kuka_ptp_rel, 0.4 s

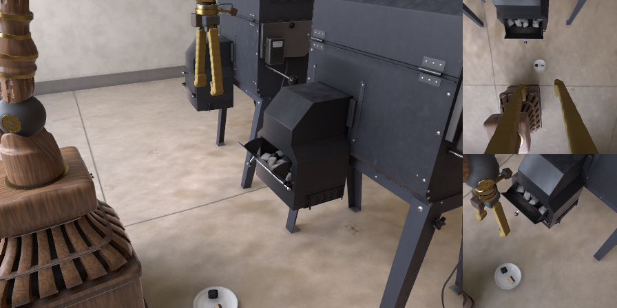R joints 28 8 117 0 56 -31, 569 -289 1032, -1 0 -100, 6 -100 0, 84. Camera 52 -1346 1394, 44 77 -46, 87 -50 0

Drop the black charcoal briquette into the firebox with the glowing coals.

PTP_REL {A1 -0.38, A2 4.75, A3 5.48, A4 0.46, A5 -10.23, A6 -6.16}
GRIP(61.4)
